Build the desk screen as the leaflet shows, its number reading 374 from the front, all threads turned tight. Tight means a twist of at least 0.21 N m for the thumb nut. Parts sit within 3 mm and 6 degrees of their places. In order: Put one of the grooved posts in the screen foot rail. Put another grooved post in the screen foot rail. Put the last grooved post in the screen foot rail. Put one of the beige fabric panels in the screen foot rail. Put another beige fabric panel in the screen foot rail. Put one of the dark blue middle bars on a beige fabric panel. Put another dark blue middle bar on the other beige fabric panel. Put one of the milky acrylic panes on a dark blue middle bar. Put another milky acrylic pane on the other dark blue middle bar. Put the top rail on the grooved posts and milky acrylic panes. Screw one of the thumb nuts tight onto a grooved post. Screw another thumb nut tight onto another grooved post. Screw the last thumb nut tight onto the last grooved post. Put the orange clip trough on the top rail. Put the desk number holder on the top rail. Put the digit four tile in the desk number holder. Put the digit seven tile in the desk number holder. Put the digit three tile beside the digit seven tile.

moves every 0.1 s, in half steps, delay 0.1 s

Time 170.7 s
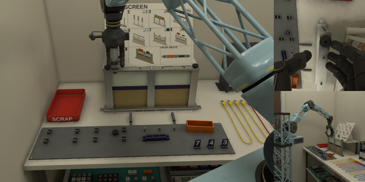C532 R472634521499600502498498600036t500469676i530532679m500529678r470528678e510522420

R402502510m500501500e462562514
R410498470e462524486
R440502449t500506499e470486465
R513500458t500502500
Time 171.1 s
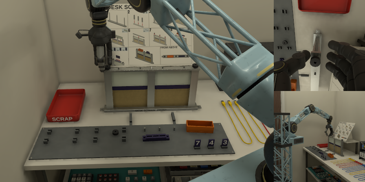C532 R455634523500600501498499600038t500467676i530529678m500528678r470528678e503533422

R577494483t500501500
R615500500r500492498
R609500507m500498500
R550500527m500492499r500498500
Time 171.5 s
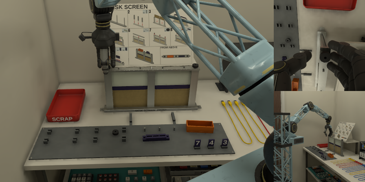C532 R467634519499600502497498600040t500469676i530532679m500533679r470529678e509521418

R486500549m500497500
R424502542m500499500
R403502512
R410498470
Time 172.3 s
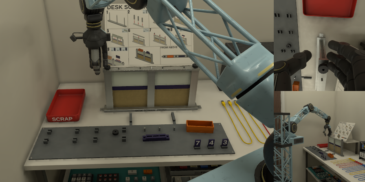C532 R453634519500600502497498600035t500469676i530528678m500528678r470535680e502529419

R611500506r500492498e542458502
R551498529m500492498r500498499e522502521
R486500549e496550538
R424502542i500496499m500499500r500501500e473572533
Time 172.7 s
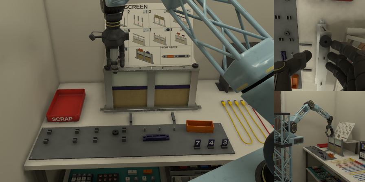C532 R472634521499600502498498600036t500469675i530532679m500529678r470528678e509522420

R407504515i500499500e464566517
R431498501t500502500e474538504
Rt500506499
Rt500503500
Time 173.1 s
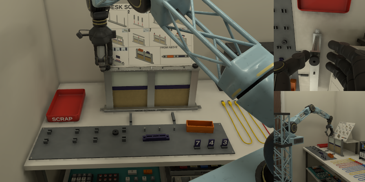C532 R456634526500600501498499600037t500468676i530528678m500528678r470528678e504535424

Rt500501500
hold
hold
R479498470
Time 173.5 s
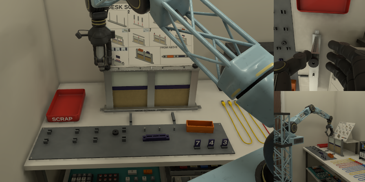C532 R456634526500600501498499600035t500469676i530529678m500528678r470528678e504535424

R466498445
R508498451500498500500
R574500484
R617502501r500492499
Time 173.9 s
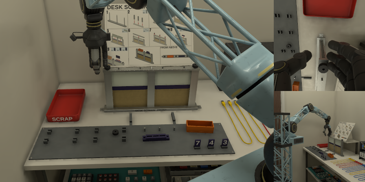C532 R453634518499600502497498600035t500469676i530528678m500528678r470535679e502529419

R611500506r500492499
R548500526m500493498r500498500
R484500550i500492498m500498499
R424502542i500496499
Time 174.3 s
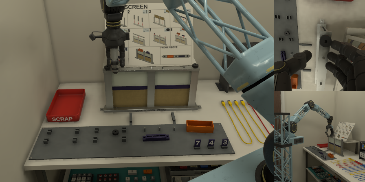C532 R472634521499600502497498600036t500469676i530532679m500529678r470528678e510522420

R402502510i500499500
R410498470
R438500450t500506499e465490463
R511500459t500502500
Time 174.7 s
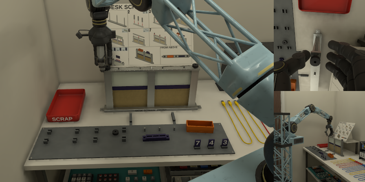C532 R453634522500600501497499600037t500468676i530529678m500528678r470528678e502532421

R576496484t500501500
R617500499498502501500r500493498
R611500506m500499500r500492498
R553500528m500492499r500498500
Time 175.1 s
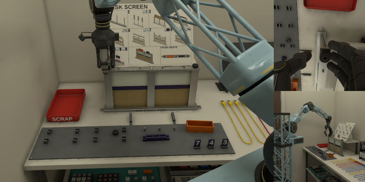C532 R464634519499600501496499600043t500469676i530528678m500536679r470530678e507524418

R488500550i500492498
R424502542m500499500
R408502514i500499500
R448498489502492499500
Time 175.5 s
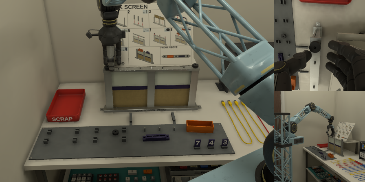C532 R465634526500600500497500600038t500467676i530528678m500528678r470528678e508530424

R501500482503482501500t500507498
R530500483503474501500t500503499
R524494490503472503500
R506500493503470503500
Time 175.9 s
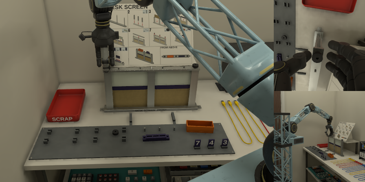C532 R462634523499600502483498599035t500469676i530529678m500528678r470528678e507527422

R502502495504468500500
R505498496504466500500
R503498497505468502500e506482493
R504500498505468502500
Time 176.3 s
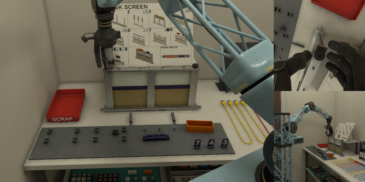C532 R462634522498600504464495593035t500469676i530529678m500528678r470528678e509525421

R503500497505470502500
R502500499503480501500
hold
hold
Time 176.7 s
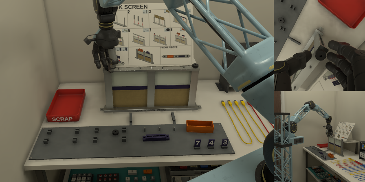C532 R463634522496600507445492583035t500469676i530529678m500528678r470528678e511522420

hold
Rt500501500i500498500m500498500r500497500
Rt500504500i500495500m500495500r500494500
Ri500495500
Rt500504500i500495500m500495500r500494500
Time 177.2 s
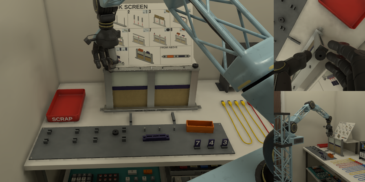C532 R463634522496600507446492584031t500471676i530526678m500526678r470525678e511522420

Rt500504501i500495500m500501500r500494500
Rt500504501i500495500m500501500r500494500
Rt500505500i500495500r500494500
Rt500506500i500495500r500494500
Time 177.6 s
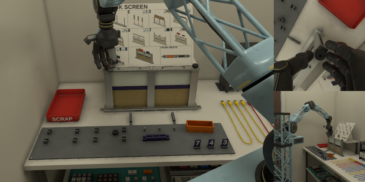C532 R463634522496600507446492584028t500475676i530521678m500526679r470519678e511522420

Rt500506500i500495500r500494500
Rt500501500i500495500r500494500
Ri500495500r500494500
Ri500495500r500494500
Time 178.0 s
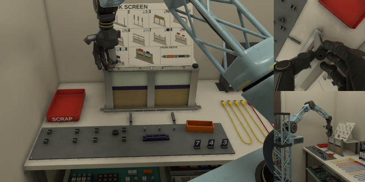C532 R463634522496600507446492584025t500478677i530515678m500527679r470512679e511522420

Ri500494499
Ri500494499
Rt500507498i500498499m500496499r500497499
Rt500519493i500494497m500490497r500492496
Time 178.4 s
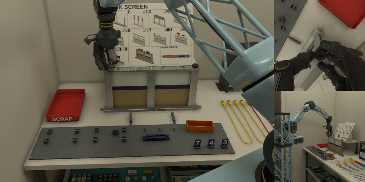C532 R463634522496600507446492584026t500477677i530509678m500527679r470507679e511522420

Rt500528487i500489495m500484495r500486493
Rt500530485i500488494m500483494r500487493
Ri500491496m500481494r500490496
R496496502500506500500m500479493r500496498
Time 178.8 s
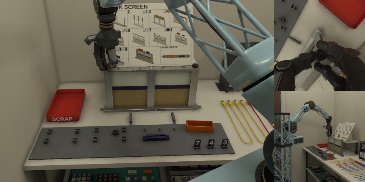C532 R463634521496600507446492584021t500483675i530498672m500527678r470494672e511521420

R496496502500510500500t500526487
R496498502500518500500
R496498500501524502500t500525487m500478493
R496498500500532500500
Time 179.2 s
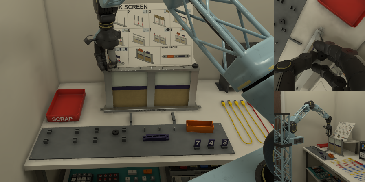C532 R463634521496600507451492587021t500483675i530495671m500528678r470491671e510521420

R496498502500536500500
R494498502500536500500m500476492
R494498502500536500500t500524488
R495498504500536500500
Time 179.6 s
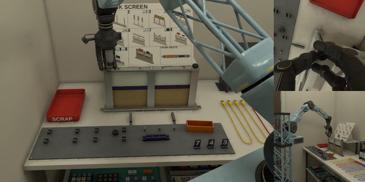C532 R463634521498600507476492597020t500485674i530495671m500528679r470491671e507522417

R495498504500538500500
R495500504502538499500
R497500503502536499500
R497498503500528500500
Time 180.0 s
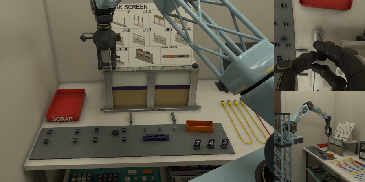C532 R462634520499600508498492600020t500485674i530495671m500528679r470491671e504523416

R500500504500520500500
R500500504500514500500
R500498504500514500500
R500500506500514500500t500522489m500474491
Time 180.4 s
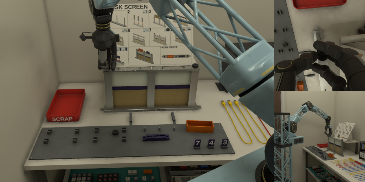C532 R462634520500600508514492599020t500485674i530495671m500529679r470491671e502524415

R500498506500514500500
R500498506500512500500
R500500506500514500500
R500498506500514500500
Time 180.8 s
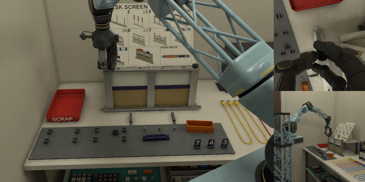C532 R462634520501600507522493597020t500485674i530495671m500529679r470491671e501525415

R500500506500514500500
R500500506500514500500
R500498504502514499500
R500500506500514500500
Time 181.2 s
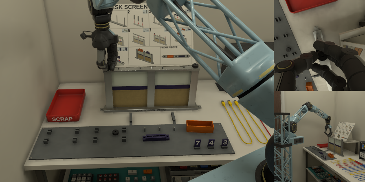C532 R462634520501600507530493595020t500485674i530495671m500529679r470491671e501526415

R500500506500514500500
R502500506500514500500
R502498506502514499500
R500500506500514500500t500521490
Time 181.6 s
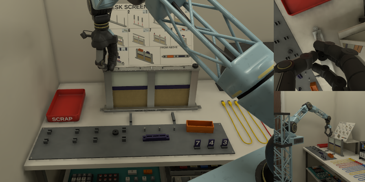C532 R461634520502600507538493592020t500485674i530495671m500529679r470491671e500527414

R500500500500496500500
hold
hold
Rm500472490r500499500
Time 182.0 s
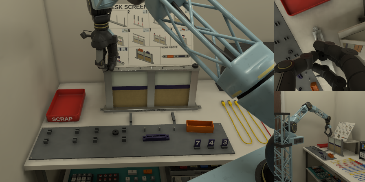C532 R461634520502600507537492593020t500486674i530495671m500530679r470491671e500526414

hold
Rt500510496m500485496
R501498502t500501500m500499500r500501500
Rt500499500i500501500m500501500
R501498502r500502500
R501488502t500500499i500502500m500500499r500502500
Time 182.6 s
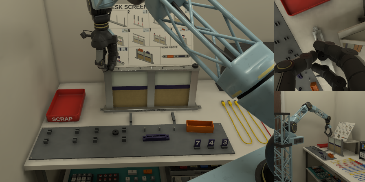C532 R461634520502600507537492592024t500484675i530495671m500532679r470491671e500526414

R501470502t500500499i500502500m500501499r500502500
R502448499500494500500t500496499i500506501m500504500r500506501
R503432497498482501500t500490501i500518505m500507500r500518505
R503418492498472501500t500486502i500526506m500509500r500525506
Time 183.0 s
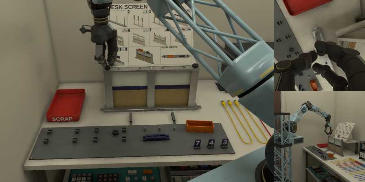C532 R461627520502600507535492593028t500482674i530499672m500533679r470495671e501524414

R505410485499466498500i500523505m500506500r500528506
R506408472499464498500i500517503m500502500r500521503
R509412455500462500500m500499499
R515432437498462501500m500498499r500506500
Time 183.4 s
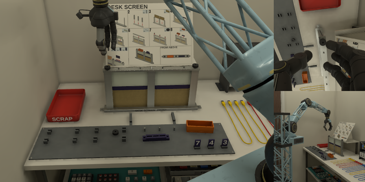C532 R462609516501600507511492599046t500470676i530525678m500540679r470524678e507514409

R520460418497462499500m500497499r500503500
R519496410497464499500i500501500m500497500
R520526412499464498500i500501500m500497500e524448442
R519548416499462498500m500497500
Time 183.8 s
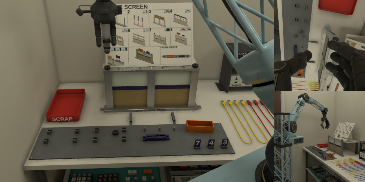C532 R466603499499600507484493598043t500470676i530528678m500537678r470528678e514499398

R516562424497462499500m500497500
R513570432497464499500m500497500
R514578440497464499500m500497500
R512582445499462498500m500497500
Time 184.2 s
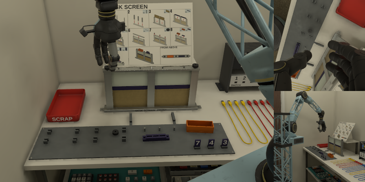C532 R470616484498600506458493590040t500470676i530528678m500533678r470528678e518492390

R509586453500462500500m500497500
R507590460498464501500m500497500
R508594466498464501500m500497500
R504596474500464500500
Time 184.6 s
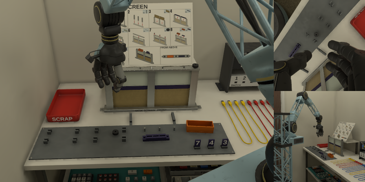C532 R471635475497600505435494576037t500470676i530528678m500530678r470528678e519493393

R504598483500464500500
R501598491498462501500
R500598500498462501500
R496596506500464500500e482556555
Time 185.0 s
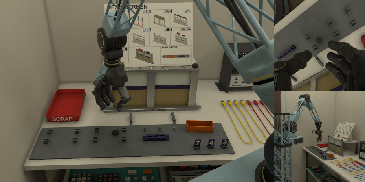C532 R472658472496600503415495552035t500470676i530528678m500528678r470528678e516503405

R496596510500464500500e480560556
R497588514500466500500
R501576513500472500500
R502556506501480502500
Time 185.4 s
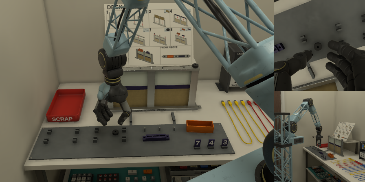C532 R471675474496600502405496532035t500470676i530528678m500528678r470528678e513512414

R501540497501484502500
R504522498
R502510499500496500500
hold
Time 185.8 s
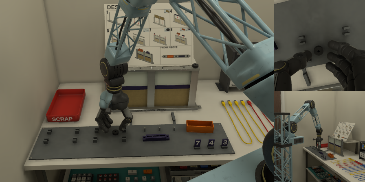C532 R471683474496600502403495523035t500470676i530528678m500528678r470528678e513519420

hold
hold
R500512500
R500526500500502500500
R500534500
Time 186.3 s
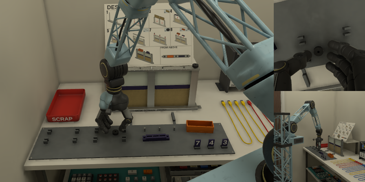C532 R471685474496600502403495523035t500470676i530528678m500528678r470528678e512521421

R500528500
R500516500
hold
hold
